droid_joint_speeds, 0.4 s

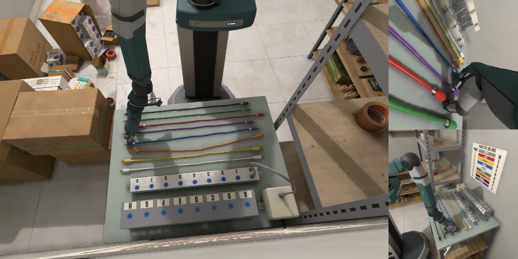R joints 35 62 110 -37 -34, 501 -314 -2, -2 -40 -92, 99 -14 4, 11, tips 17 28 106, 18 66 108, 7 43 74. Torso joints 707. Base. Camera 884 -10 827, -44 -3 -90, -1 100 -3

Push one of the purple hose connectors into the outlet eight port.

[0.00, 0.00, 0.00, 0.00, 0.00, 0.95, 0.001, 0.011, -0.002, -0.001, -0.013, 0.000, 0.000, 0.000, 0.000, 0.000, 0.000, 0.000, 0.000]
